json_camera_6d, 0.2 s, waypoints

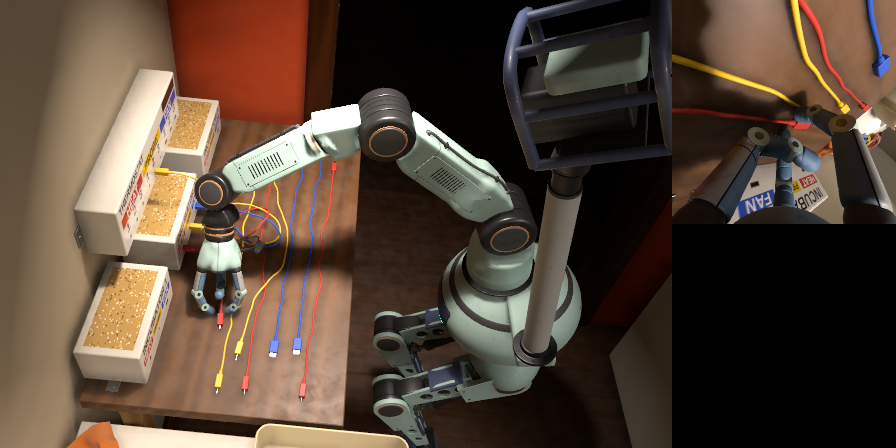R -238 169 1329, -4 95 31, 10 31 -95, 30, tips 0 28 103, 17 10 146, -18 10 146. Base. Camera 1129, 7 -66 -74
{"arm": {"position": [-0.238, 0.169, 1.329], "rotation": [0.995, 0.008, 0.104, 0.097, 0.309, -0.946], "gripper": 0.030, "thumb": [0.000, 0.028, 0.103], "index": [0.017, 0.010, 0.146], "middle": [-0.018, 0.010, 0.146]}, "base": [0.000, 0.000, 0.000]}

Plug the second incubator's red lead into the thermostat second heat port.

{"arm": {"position": [-0.238, 0.178, 1.321], "rotation": [0.995, 0.008, 0.104, 0.096, 0.309, -0.946], "gripper": 0.032, "thumb": [0.000, 0.028, 0.102], "index": [0.019, 0.010, 0.147], "middle": [-0.018, 0.010, 0.147]}, "base": [0.000, 0.000, 0.000]}
